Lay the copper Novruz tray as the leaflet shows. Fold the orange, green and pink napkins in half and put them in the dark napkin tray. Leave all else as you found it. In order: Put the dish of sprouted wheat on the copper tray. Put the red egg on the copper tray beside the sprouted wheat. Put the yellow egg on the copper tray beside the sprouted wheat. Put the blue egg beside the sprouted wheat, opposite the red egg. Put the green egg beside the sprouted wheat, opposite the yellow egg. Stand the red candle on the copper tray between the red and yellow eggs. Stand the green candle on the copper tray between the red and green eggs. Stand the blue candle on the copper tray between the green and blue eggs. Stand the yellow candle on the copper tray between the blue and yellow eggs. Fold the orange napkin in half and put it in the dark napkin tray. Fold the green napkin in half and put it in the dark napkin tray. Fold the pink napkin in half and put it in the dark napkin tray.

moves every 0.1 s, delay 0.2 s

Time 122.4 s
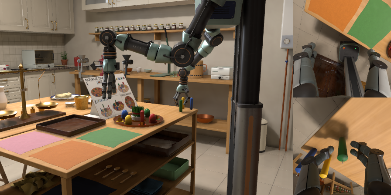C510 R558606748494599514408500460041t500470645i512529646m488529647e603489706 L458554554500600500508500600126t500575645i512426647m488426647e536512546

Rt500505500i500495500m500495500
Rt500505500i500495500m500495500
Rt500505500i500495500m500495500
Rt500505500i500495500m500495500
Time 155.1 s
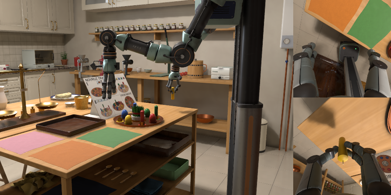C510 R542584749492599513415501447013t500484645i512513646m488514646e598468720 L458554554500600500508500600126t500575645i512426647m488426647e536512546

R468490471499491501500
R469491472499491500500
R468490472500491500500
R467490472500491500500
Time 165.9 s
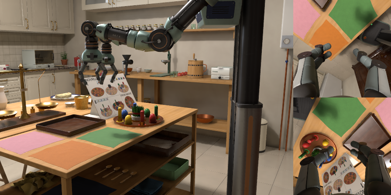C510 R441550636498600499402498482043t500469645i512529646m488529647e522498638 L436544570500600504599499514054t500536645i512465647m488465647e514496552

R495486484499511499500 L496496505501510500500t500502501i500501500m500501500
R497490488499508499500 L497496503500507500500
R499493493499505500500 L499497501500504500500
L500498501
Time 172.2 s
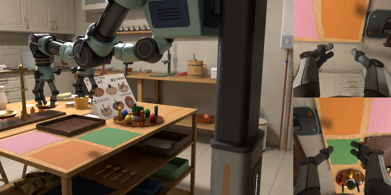C510 R428561571498600497416500554043t500469645i512529646m488529647e502510539 L399561525502600503584500446044t500531646i512470646m488470646e458510471

R501519499e498518502 L501519499e498518501
R501520499e498518502 L501520499e498519501
R501519499e498519502 L501519500e498519501
R501520500e498519502 L501520500e498519501
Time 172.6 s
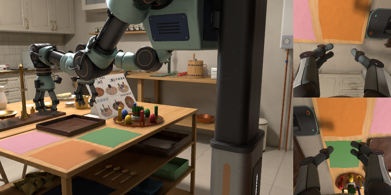C510 R428570570498600497416500554043t500469645i512529646m488529647e502519539 L399570525502600503584500446044t500531646i512470646m488470646e458518471

R501520500e499519502 L501520499e498519501
R501519499e499519502 L502519499e498519500
R502519499e499519502 L502519499e498519500
R501519499e499518502 L501519499e498518501
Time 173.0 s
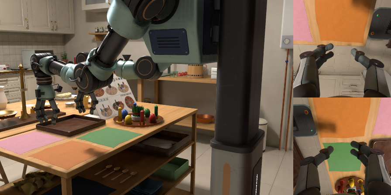C510 R428579571498600497416500554043t500469645i512529646m488529647e502528539 L399579526502600503584500446044t500531646i512470646m488470646e458528471

R501519500e499518502 L501519499e497518500
R501519500e499519502 L501520499e498518500
R501520499e499519502 L501520500e498518501
R501519499e499519501 L501519499e498519501
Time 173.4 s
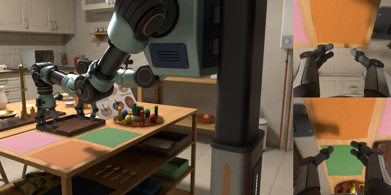C510 R428588570498600497416500554043t500469645i512529646m488529647e502537539 L399588525502600503584500446044t500531646i512470646m488470646e458537471

R501518499e499519502 L501518499e498519501
R501519499e499519502 L501519499e498519501
R501517499e499518502 L501516499e498518501
R501512500e498517502 L501512500e498516501
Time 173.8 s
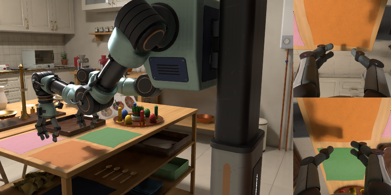C510 R428597570498600497416500554043t500469645i512529646m488529647e502546539 L399597525502600503584500446044t500531646i512470646m488470646e458546471

R501507500e498511502 L501508500e498510501
hold
R502500499
hold
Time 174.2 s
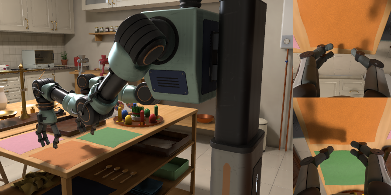C510 R428603571498600497416500554043t500469645i512529646m488529647e501553539 L399603526502600503584500446044t500531646i512470646m488470646e458553471

hold
hold
R500502499 L501502499
R500505499 L501505499
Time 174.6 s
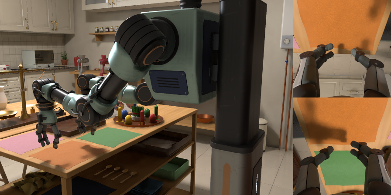C510 R428603570498600497416500554043t500469645i512529646m488529647e501553539 L399603526502600503584500446044t500531646i512470646m488470646e458553471

R499510498 L501510499
R499514498 L500514500
R499516498 L501516500
R499516498 L501516500
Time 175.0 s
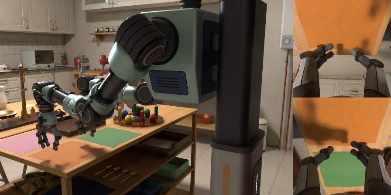C510 R427606570498600497416500554043t500469645i512529646m488529647e501553539 L399605526502600503584500446044t500531646i512470646m488470646e458553471

R499515499 L501516499500499500500
R500515499 L501516499
R501512499 L500511500
R501507499 L501507500
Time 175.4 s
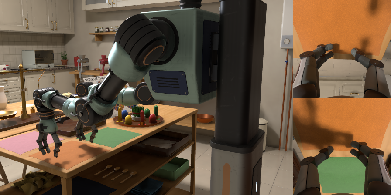C510 R427613570498600497416500553043t500469645i512529646m488529647e501553540 L399613526502600503584500446044t500531646i512470646m488470646e457554471

R501503499
hold
L501499499
hold
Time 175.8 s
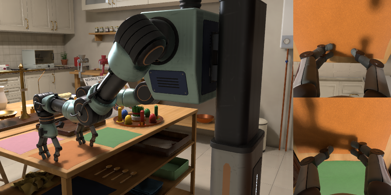C510 R426617570498600497416500554043t500469645i512529646m488529647e501553540 L399617526502600503585500447044t500531646i512470646m488470646e457553470

hold
R501500500 L501500499
R501501499
R501503499 L501500499
L501501499
R502503499m500501501 Lm500500501
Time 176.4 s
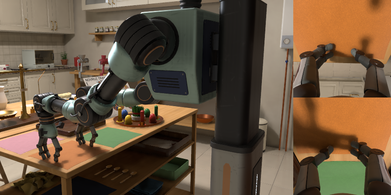C510 R426617570498600497416500554043t500469645i512529646m488529646e501552540 L399617526502600503585500447044t500531646i512470646m488470646e457553470

L501502500
Rm500502501
Rm500501501
Rt500503500i500498500m500498500 L502502499t500495499i500503500m500503500
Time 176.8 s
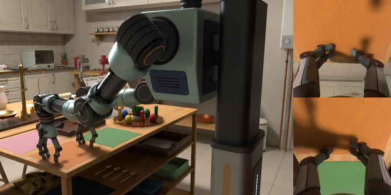C510 R426617570497600497416499554043t500469645i512529646m488529646e501552540 L399617526502600503585500447043t500531646i512470646m488471646e457553471

Rt500502501i500499501m500499501 Lt500491498i500506499m500506499
R502503499t500503500i500497500m500498500 Lt500489497i500508498m500508498
Rt500507499i500494499m500494500 L502501499t500490498i500508499m500508499
Rt500511497i500491498m500491499 Lt500504502i500498502m500498502
Rt500513496i500490497m500489498 L501501499t500505502i500496502m500496502
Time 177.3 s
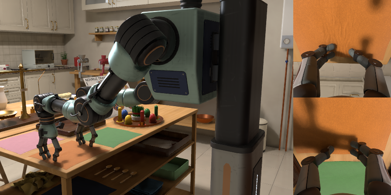C510 R426617570497600497416499554040t500471645i512528647m488528646e501552540 L399617526502600503585500447031t500523644i512476645m488476645e457553470

Rt500513496i500489498m500488498 Lt500505502i500498501m500496502
Rt500507498i500493499m500492499
R502502499t500491504i500506503m500506503 Lt500498500i500502500m500500501
R501499500500500500500m500510504 L501499499500500500500t500494499i500505499m500503500
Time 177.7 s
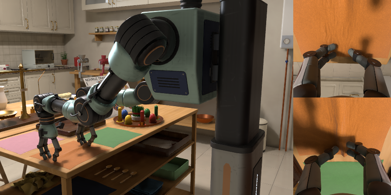C510 R426618570498600497416499554015t500485642i512517644m488517644e501552540 L399617526502600503585500447029t500524645i512477646m488478645e457553470

Rm500512504 Lt500492497i500507498m500505499
Ri500505501m500510503 Lt500492498i500506499m500506499
Rt500497501m500509502 Li500505499m500505499
Rm500508502 L500499500t500497500m500504500
